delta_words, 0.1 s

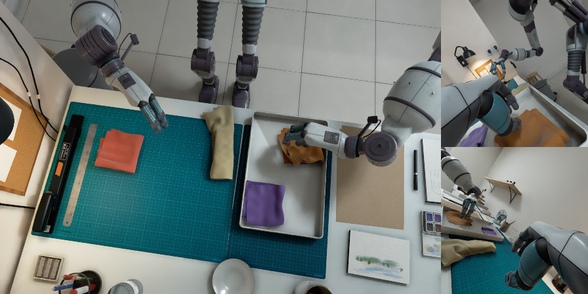R -182 895 358, 30 87 -40, 52 -50 -70, 50, tips 21 23 153, 30 93 155, 6 93 155. L 245 981 320, -43 89 12, 86 45 -23, 19, tips 22 -39 153, 30 -79 154, 6 -78 155. Base. Camera 1038, 1 96 29, 100 -1 0

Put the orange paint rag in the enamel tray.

R right 0 open 1t500500500i500500500m500500500 L left 3 down 9 near 1 ccw 1 close 6t500498500i500504500m500503500 B500500500
